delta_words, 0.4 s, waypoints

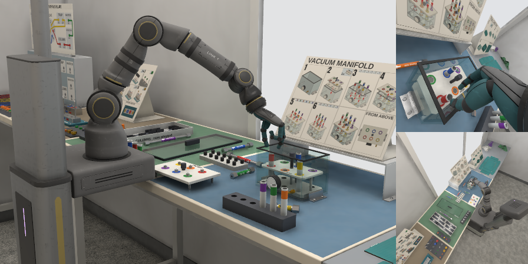R 226 415 1579, -1 100 0, 88 1 -48, 15, tips 13 21 104, 13 59 106, 5 37 61. Base. Camera 553, 0 23 97, 100 0 0

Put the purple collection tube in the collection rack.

R right 2 up 42 near 78 tipnear 1 ccw 9 tipright 1 open 2t500499500i500501500m500500501 B500500500
